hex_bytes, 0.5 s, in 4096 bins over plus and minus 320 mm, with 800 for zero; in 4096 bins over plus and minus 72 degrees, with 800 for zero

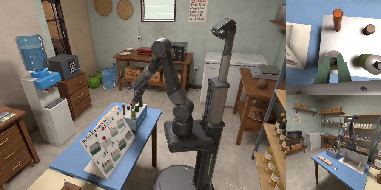R -112 786 1278, -39 92 7, 19 0 98, 13. Base. Camera 998, -2 47 88, 100 4 0

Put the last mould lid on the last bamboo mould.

8327FC7E37FC8067EFBD9800800800
